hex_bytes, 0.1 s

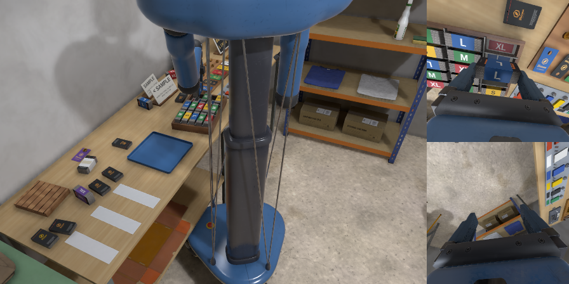R 356 789 1533, 6 95 31, -71 -18 68, 94. L -118 909 1605, 0 100 0, 28 0 96, 89. Base. Camera 1040, -2 63 77, 100 3 0

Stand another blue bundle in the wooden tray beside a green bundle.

8008008008008008000007F281583480080080027E800800800
